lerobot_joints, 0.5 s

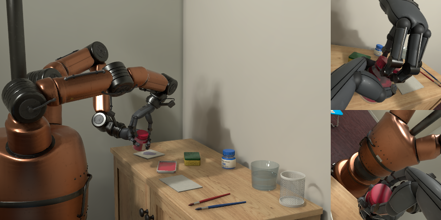R joints -28 88 32 39 152 -107 38, 393 170 153, -2 -2 -100, -95 -32 3, 43, tips 8 6 104, 17 61 105, 3 62 105, -12 54 102. L joints 53 52 13 136 -62 -57 44, 395 163 113, 31 -87 -38, -94 -33 0, 25, tips 13 -24 102, 18 -66 106, 4 -58 103, -11 -63 101. Torso joints 143. Camera 352 -1654 618, 7 98 -20, 100 -7 0
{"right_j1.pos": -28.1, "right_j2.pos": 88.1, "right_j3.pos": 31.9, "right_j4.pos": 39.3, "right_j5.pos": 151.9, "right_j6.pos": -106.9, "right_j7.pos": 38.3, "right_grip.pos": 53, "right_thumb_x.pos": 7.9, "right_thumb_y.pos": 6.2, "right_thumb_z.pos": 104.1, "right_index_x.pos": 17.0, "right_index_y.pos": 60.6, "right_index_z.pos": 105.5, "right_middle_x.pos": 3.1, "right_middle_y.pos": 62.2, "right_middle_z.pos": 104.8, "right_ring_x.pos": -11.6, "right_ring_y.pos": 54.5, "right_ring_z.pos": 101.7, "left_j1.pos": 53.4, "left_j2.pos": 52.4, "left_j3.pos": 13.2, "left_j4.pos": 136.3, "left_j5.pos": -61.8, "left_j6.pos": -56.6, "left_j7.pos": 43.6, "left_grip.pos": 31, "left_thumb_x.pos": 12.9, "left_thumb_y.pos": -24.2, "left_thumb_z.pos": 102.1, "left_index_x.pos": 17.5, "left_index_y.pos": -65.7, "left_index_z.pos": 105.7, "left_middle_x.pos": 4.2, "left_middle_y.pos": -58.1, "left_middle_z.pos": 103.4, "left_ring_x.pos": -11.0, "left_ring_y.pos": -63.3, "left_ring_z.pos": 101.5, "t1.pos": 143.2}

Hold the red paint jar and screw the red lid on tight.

{"right_j1.pos": -27.9, "right_j2.pos": 88.0, "right_j3.pos": 31.7, "right_j4.pos": 39.4, "right_j5.pos": 151.9, "right_j6.pos": -106.7, "right_j7.pos": 38.7, "right_grip.pos": 84, "right_thumb_x.pos": 12.6, "right_thumb_y.pos": -1.4, "right_thumb_z.pos": 103.9, "right_index_x.pos": 17.3, "right_index_y.pos": 78.5, "right_index_z.pos": 105.6, "right_middle_x.pos": 3.1, "right_middle_y.pos": 78.0, "right_middle_z.pos": 104.8, "right_ring_x.pos": -11.2, "right_ring_y.pos": 79.3, "right_ring_z.pos": 101.9, "left_j1.pos": 53.7, "left_j2.pos": 52.3, "left_j3.pos": 13.1, "left_j4.pos": 136.6, "left_j5.pos": -61.2, "left_j6.pos": -57.2, "left_j7.pos": 43.3, "left_grip.pos": 12, "left_thumb_x.pos": 16.9, "left_thumb_y.pos": -51.1, "left_thumb_z.pos": 91.9, "left_index_x.pos": 16.3, "left_index_y.pos": -53.8, "left_index_z.pos": 104.1, "left_middle_x.pos": 4.7, "left_middle_y.pos": -46.5, "left_middle_z.pos": 98.5, "left_ring_x.pos": -11.0, "left_ring_y.pos": -64.6, "left_ring_z.pos": 101.5, "t1.pos": 143.3}
